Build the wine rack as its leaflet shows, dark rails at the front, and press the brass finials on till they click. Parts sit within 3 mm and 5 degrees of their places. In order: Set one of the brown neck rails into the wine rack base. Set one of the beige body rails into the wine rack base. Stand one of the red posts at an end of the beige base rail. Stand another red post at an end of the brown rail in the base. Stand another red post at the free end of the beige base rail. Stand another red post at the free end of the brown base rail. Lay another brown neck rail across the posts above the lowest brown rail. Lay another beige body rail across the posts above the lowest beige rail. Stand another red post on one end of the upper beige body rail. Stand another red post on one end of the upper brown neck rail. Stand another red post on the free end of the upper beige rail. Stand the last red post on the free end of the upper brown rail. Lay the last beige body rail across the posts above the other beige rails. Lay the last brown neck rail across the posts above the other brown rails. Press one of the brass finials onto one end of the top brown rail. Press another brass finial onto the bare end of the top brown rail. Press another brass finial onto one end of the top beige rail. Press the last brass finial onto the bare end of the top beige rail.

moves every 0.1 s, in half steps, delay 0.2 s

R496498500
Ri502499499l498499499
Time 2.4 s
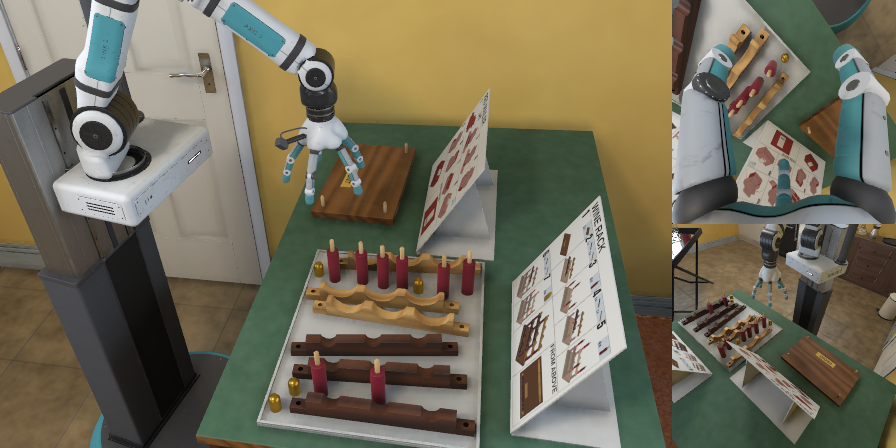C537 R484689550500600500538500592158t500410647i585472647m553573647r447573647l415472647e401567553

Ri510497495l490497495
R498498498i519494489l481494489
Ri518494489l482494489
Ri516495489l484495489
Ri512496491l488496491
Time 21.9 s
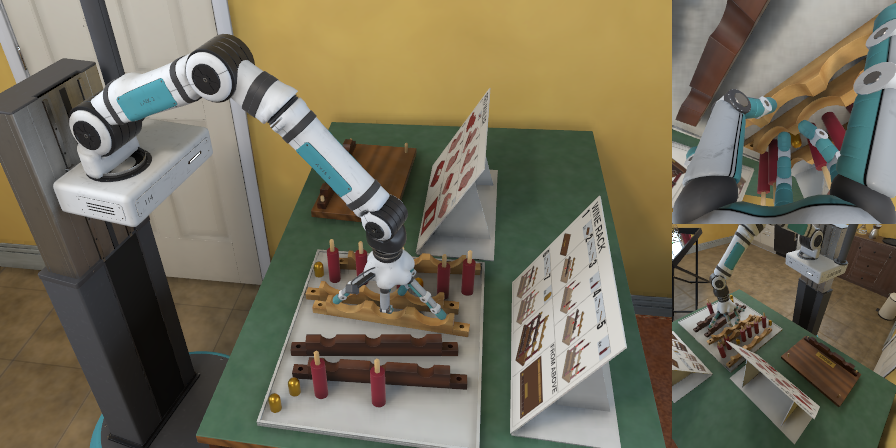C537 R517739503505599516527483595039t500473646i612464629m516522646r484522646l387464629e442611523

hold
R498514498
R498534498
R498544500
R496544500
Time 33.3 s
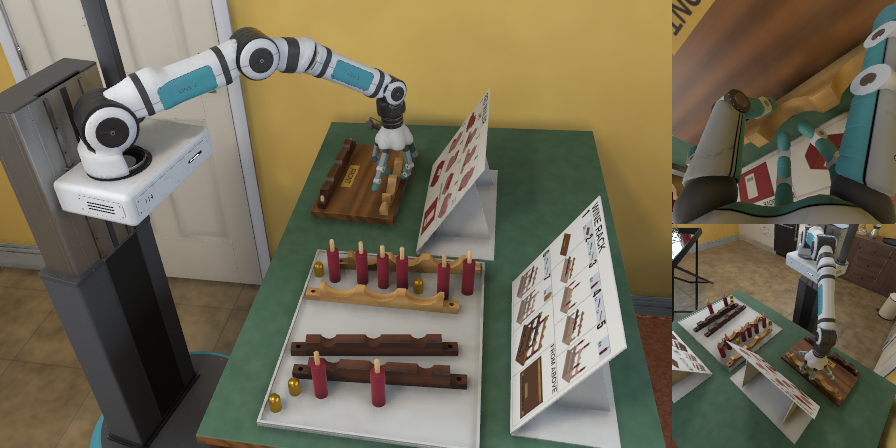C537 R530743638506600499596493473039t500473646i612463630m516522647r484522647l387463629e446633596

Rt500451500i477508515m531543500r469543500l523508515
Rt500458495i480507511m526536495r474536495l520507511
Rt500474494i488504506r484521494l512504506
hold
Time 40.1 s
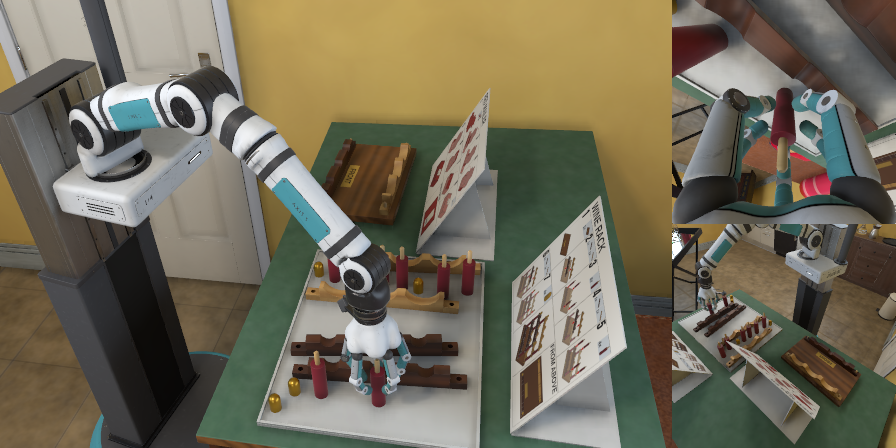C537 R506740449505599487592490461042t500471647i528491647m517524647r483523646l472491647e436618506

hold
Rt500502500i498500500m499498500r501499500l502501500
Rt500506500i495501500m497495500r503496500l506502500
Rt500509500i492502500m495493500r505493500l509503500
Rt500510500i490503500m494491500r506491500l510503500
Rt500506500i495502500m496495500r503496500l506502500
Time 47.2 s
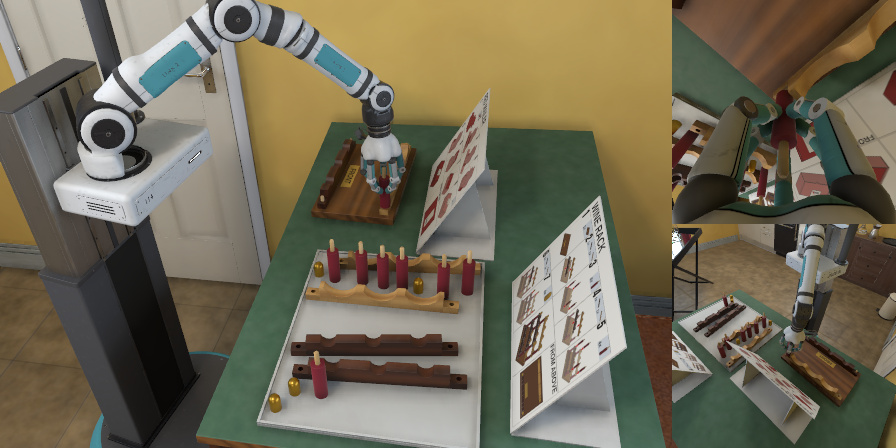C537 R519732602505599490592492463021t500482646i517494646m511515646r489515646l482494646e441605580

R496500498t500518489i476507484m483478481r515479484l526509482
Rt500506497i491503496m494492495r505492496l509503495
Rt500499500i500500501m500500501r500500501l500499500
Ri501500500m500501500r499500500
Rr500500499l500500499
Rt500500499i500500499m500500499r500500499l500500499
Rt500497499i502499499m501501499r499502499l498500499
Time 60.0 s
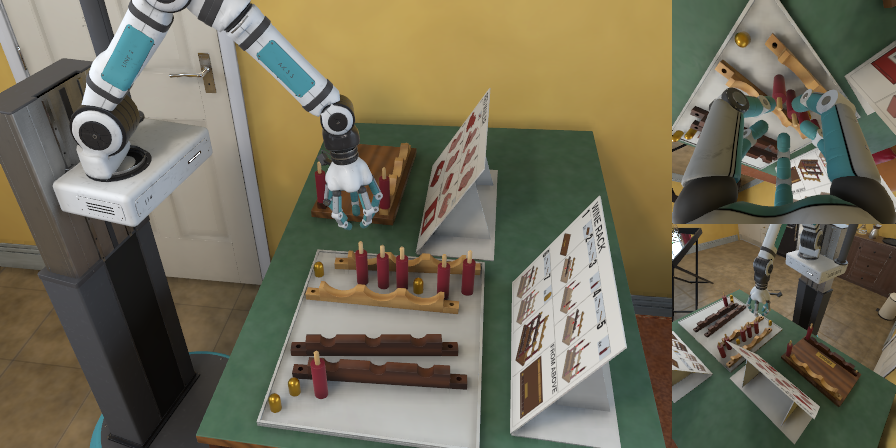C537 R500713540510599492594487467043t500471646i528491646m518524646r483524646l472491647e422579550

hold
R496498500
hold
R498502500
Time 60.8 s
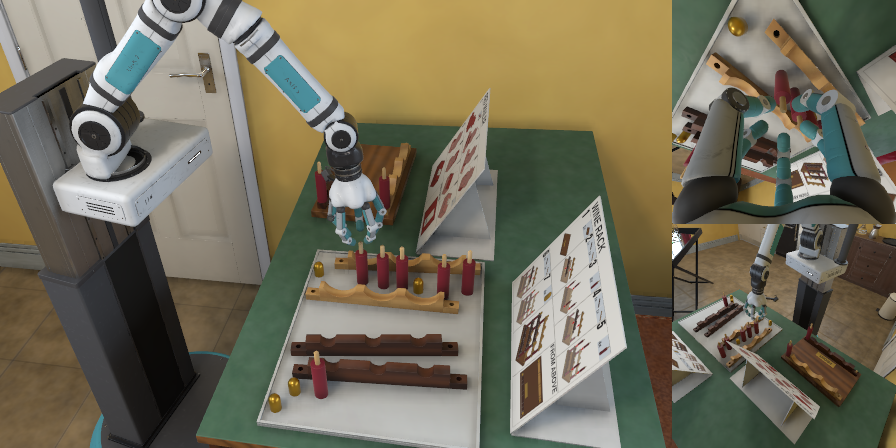C537 R501721537511599491593487467043t500471646i528491646m518524646r483524646l472491647e426583549

R496562500
R496552500
R496538500
R498528498
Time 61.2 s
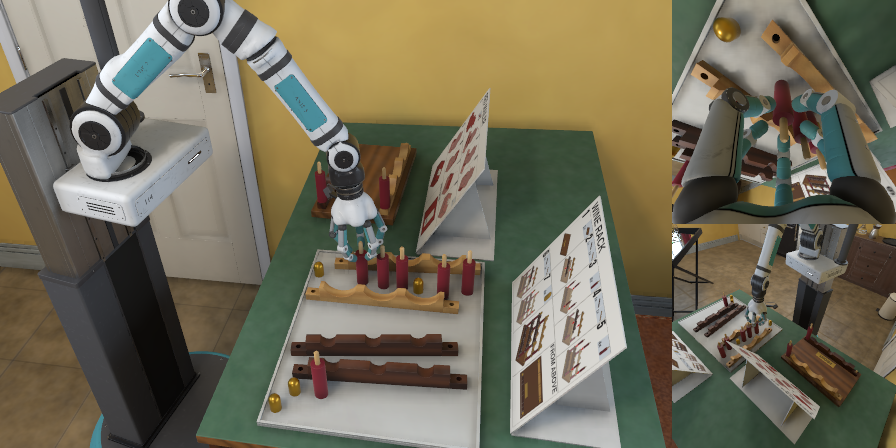C537 R501733537511599491593487467043t500471646i528491646m518524646r483524646l472491647e434590548

R498514498
hold
hold
Rt500501500i499500500m499499500r501499500l501501500
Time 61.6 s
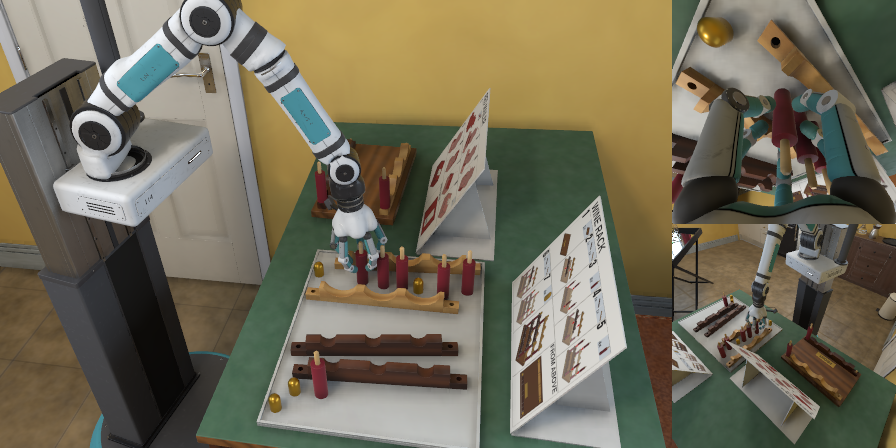C537 R501740537511599491593487467043t500471646i528491646m518524646r483524646l472491647e437594548

Rt500504500i496501500m497496500r503496500l505502500
Rt500507500i493502500m495494500r505494500l508503500
Rt500510500i490503500m494492500r506492500l510503500
Rt500509500i491503500m494492500r503496500l505502500
Rt500504501i495502500m497496500r503496500l505502500
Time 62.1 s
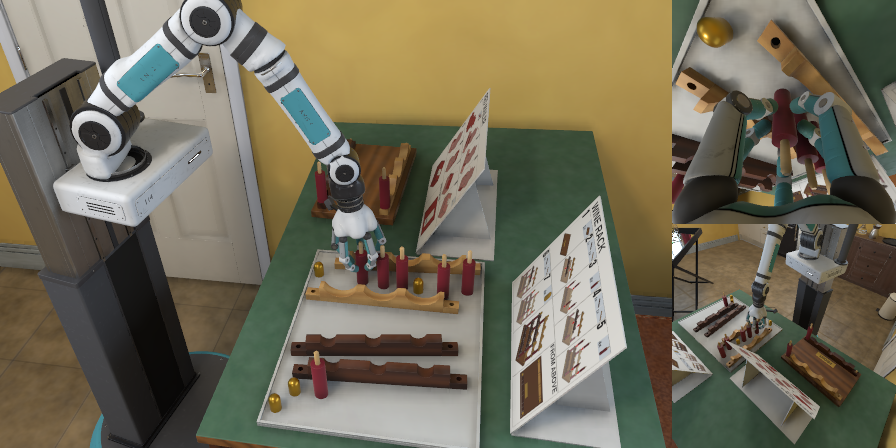C537 R501740537511599491593487467035t500474646i525492646m515521646r485520647l476492647e437594548

Rt500505497i492503495m495493495r506492495l510503495
Rt500516489i477507484m486479483r516478483l526508483
R498496500t500523484i469510476m481473476r520473476l533510475
R498482500t500522486i470510478m482475479r519475478l531510477
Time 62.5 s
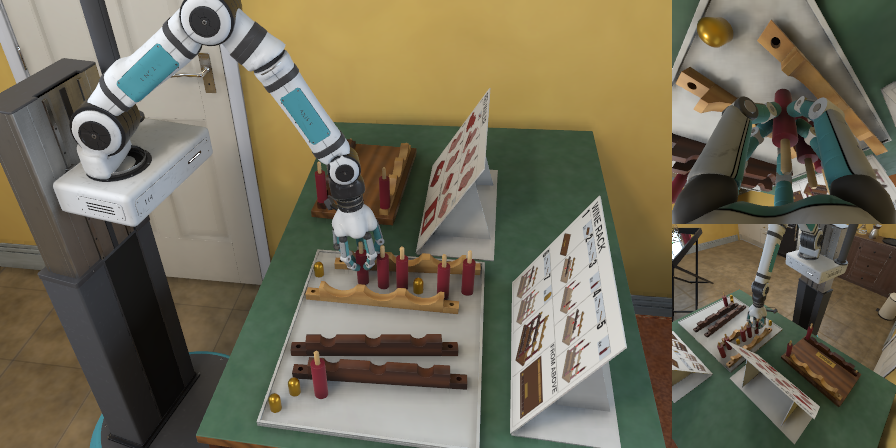C537 R501740537511599491593487467023t500481647i519494647m511516647r488516647l482494647e437594548

R497462506t500524484i467511474m479472474r521472474l534511472
R497440522t500526482i465512471m478470471r522470471l536512469
R499428542t500527481i464512469m478470470r522469470l537512468
R500438568i463512469m477469469r522468469
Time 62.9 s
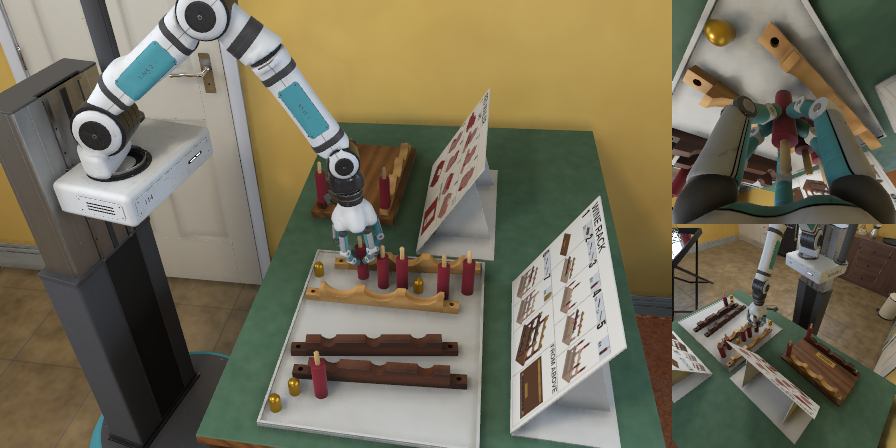C537 R501737537511599491593487467021t500482645i518494646m511515645r489515645l483494646e435591548

R500454589t500528480i462513467m476468467r523468467l538512466
R501470599502500502500t500529479i462513466m476468466r523467466l539512465
R502482603i461513465m476467466r524467466l540512464
R502486603502498502500
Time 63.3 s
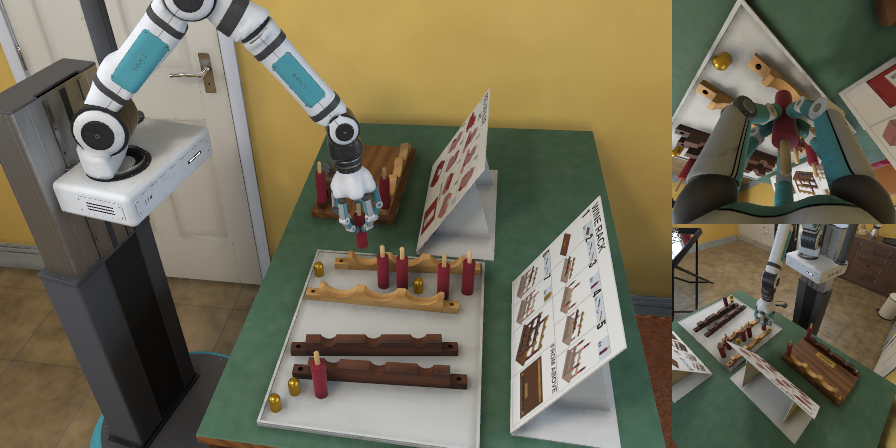C537 R502723554511599491593487467021t500482645i518494645m511515645r489515645l483495646e428584556

R500486603
R500484605
R500484605504498502500
R502484603
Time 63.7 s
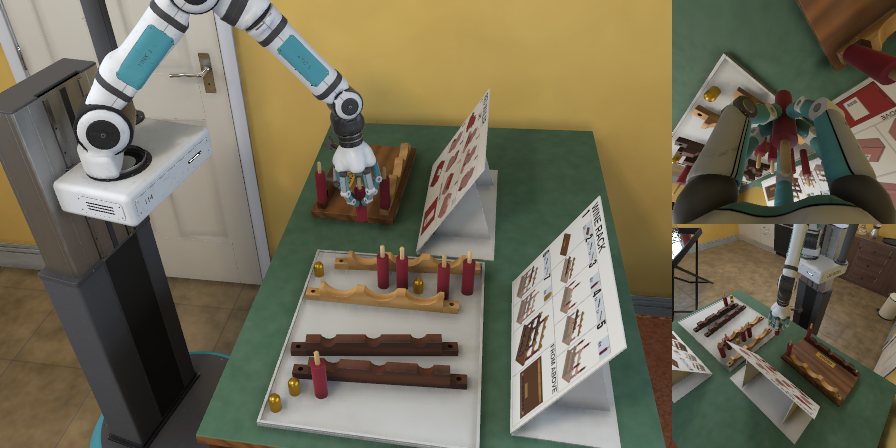C537 R503720577510599492594488467021t500482645i518494645m511515645r489515645l483494646e428584566

R500486603
R500488605
R500492603502500500500
R501510593502500502500
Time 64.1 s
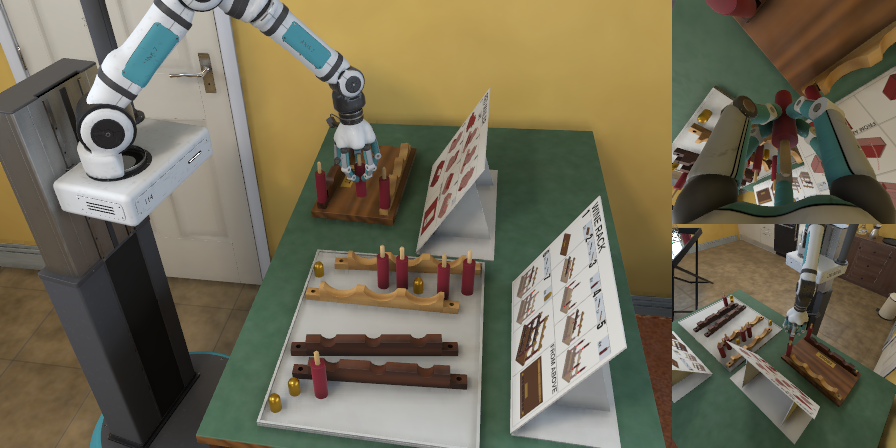C537 R503718597508599493594490468021t500482645i518494645m511515645r489515645l483494646e427586575

R501526581
R498536550
R498534520
R498520504
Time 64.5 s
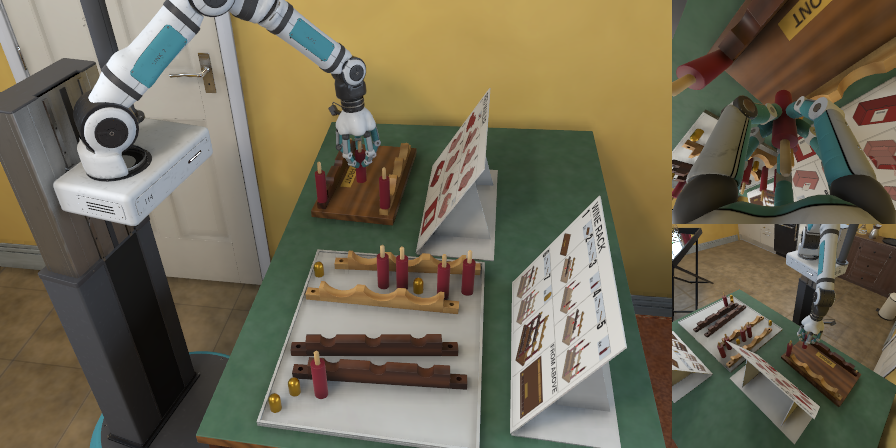C537 R504721619507600493594491468021t500482645i518494645m511515645r489515645l483494646e429593585

hold
hold
hold
R498492498
R498478498e502484500
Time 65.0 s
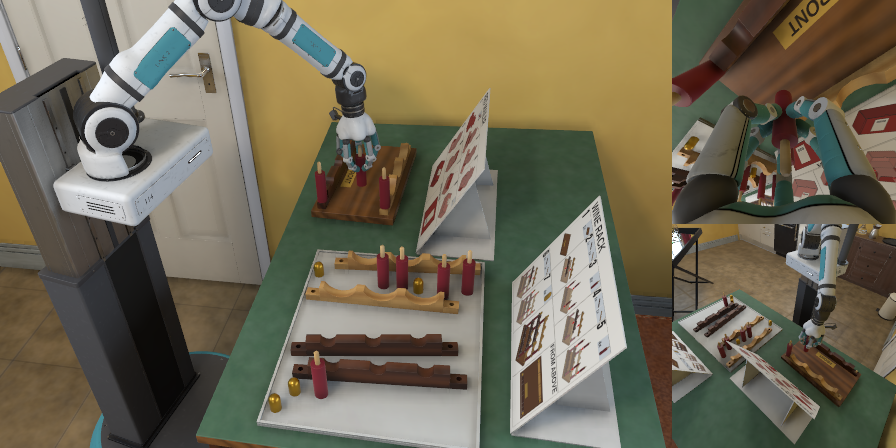C537 R504725620507600494594491468021t500482645i518494645m511515645r489515645l483494646e431596588

R496462498e502466500
R496454500e502458502
R496458500e502460502
R498466500e504468502
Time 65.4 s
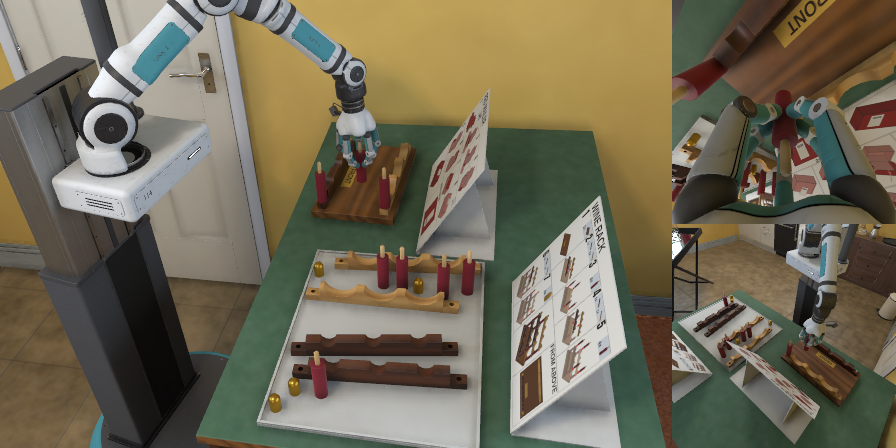C537 R504721620507600494594491468021t500482645i518494645m511515645r489515645l483494646e431592587

R498482498
hold
hold
hold
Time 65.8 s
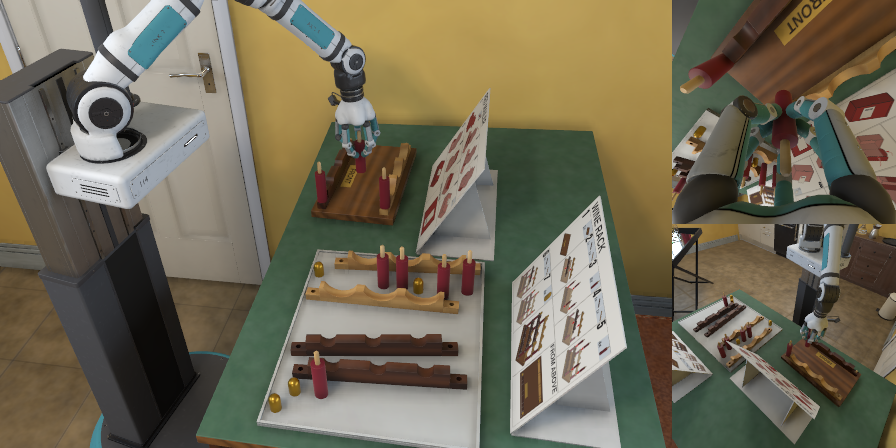C537 R504714620507600494594491468021t500482645i518494645m511515645r489515645l483494646e431585588

hold
hold
Rt500529478m476468466r523467466 B500504500
B499513500
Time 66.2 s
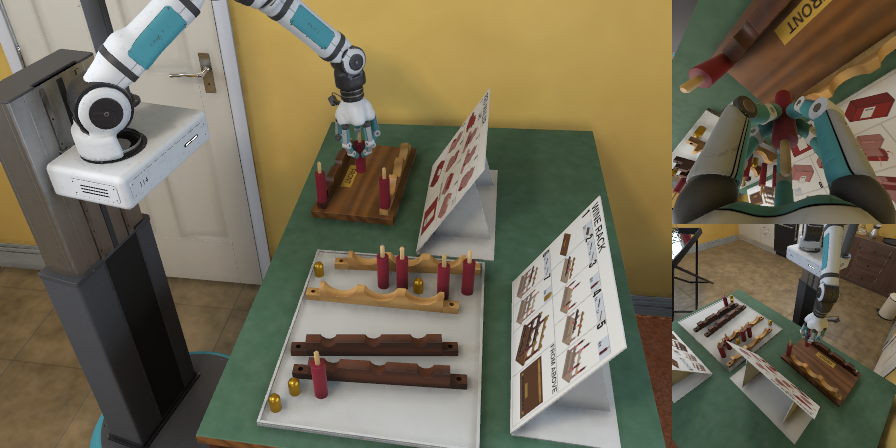C537 R504714620507600494594491468021t500482645i518494645m511515645r489515645l483494646e431585588

B497523500
B496532499
Rt500530478i460513464m475467465r524466465l541512463 B496539499
B495545499
